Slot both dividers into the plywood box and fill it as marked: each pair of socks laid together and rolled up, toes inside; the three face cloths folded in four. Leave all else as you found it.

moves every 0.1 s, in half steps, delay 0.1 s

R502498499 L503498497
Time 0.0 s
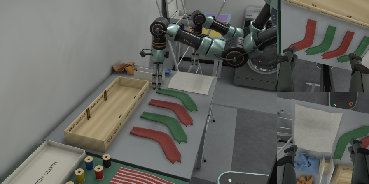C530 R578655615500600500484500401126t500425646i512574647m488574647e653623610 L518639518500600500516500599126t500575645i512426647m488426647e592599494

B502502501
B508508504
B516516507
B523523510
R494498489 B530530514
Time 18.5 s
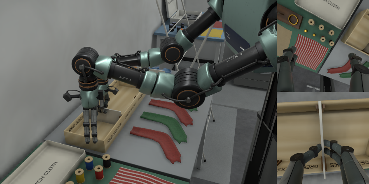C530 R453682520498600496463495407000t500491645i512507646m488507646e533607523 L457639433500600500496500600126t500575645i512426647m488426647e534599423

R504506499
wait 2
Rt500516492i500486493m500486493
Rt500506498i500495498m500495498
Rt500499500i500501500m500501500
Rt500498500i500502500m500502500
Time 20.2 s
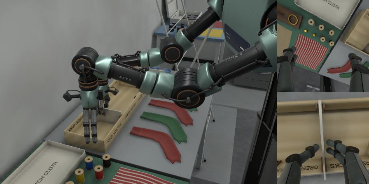C530 R453683520498600496463495407018t500482645i512517646m488517646e532607523 L457639433500600500496500600126t500575645i512426647m488426647e534599423

R504492499m500503500
R506482501502500499500t500499500
R506472501t500499500i500501500
R506458501504500499500
R506452501506500498500
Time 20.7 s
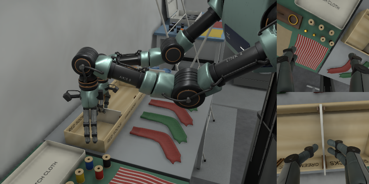C530 R453677521499600498463497407023t500480645i512519646m488519646e534608522 L457639433500600500496500600126t500575645i512426647m488426647e534599423

R506456501
R506468501503500497500
R504482502
R502492499
hold
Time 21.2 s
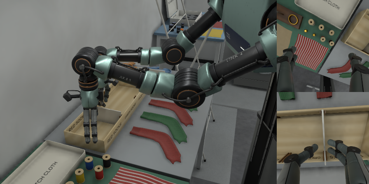C530 R454670521500600500463500407023t500479645i512519646m488519646e534608522 L457639433500600500496500600126t500575645i512426647m488426647e534599423

hold
R509498508
R515496521
R526494541
R534492557
R544494572
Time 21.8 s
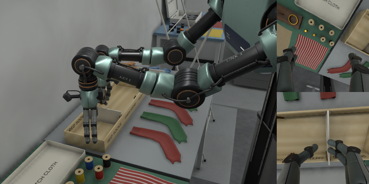C530 R457670527500600500463500407023t500479645i512519646m488519646e539612527 L457639433500600500496500600126t500575645i512426647m488426647e534599423

R549494584
R553494592
R558492598
R556492596
R556494596
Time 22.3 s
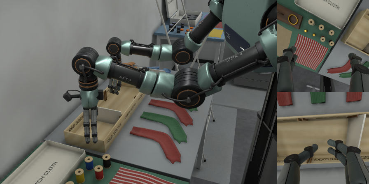C530 R471668551500600500463500407023t500479645i512519646m488519646e552616548 L457639433500600500496500600126t500575645i512426647m488426647e534599423

R557494593
R553494586
R550496583
R549498581
R552498584
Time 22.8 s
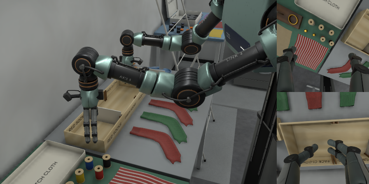C530 R484668574500600500463500407023t500479645i512519646m488519646e563612565 L457639433500600500496500600126t500575645i512426647m488426647e534599423

R555498592
R557498593
R557498593
R555500592
R556500589
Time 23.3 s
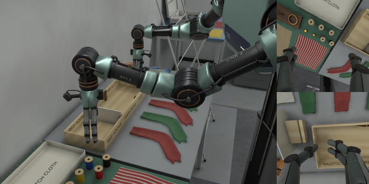C530 R498668599500600500463500407023t500479645i512519646m488519646e576600583 L457639433500600500496500600126t500575645i512426647m488426647e534599423

R552498582
R547498575
R542500566
R535502554
R527500542
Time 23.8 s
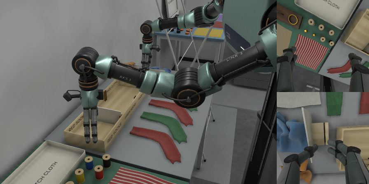C530 R511669623500600500463500407023t500479645i512519646m488519646e582588592 L457639433500600500496500600126t500575645i512426647m488426647e534599423

R520500527
R516504516
R509508508
R507512505
R505516503
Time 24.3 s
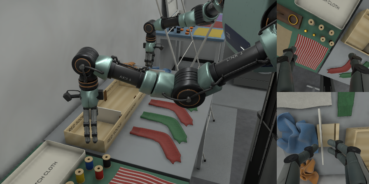C530 R515671629500600500463500407023t500479645i512519646m488519646e581588591 L457639433500600500496500600126t500575645i512426647m488426647e534599423

R504518502t500503499i500498499m500498499
R504518499t500499500i500501500m500501500
R504518499t500503500i500498500m500498500
R503518497t500500501i500499501m500499501
R503520497t500504499i500498500m500498500
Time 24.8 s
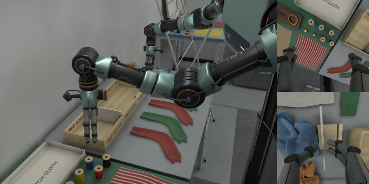C530 R515676630500600500463500407022t500480645i512519646m488519646e579591589 L457639433500600500496500600126t500575645i512426647m488426647e534599423

R502518499t500499500i500501500m500501500
R502516496t500499500i500501500m500501500
R503508497i500501500m500501500
R503502497
hold
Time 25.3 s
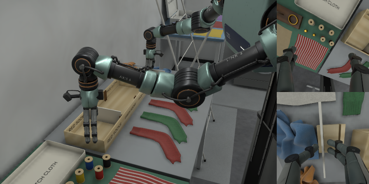C530 R515681630500600500463500407021t500481645i512519646m488519646e577595587 L457639433500600500496500600126t500575645i512426647m488426647e534599423

hold
Rt500503500i500496500m500496500
Rt500504500
Rt500504500i500496500m500496500
Rt500504500i500496500m500496500
Rt500504500i500496500m500496500
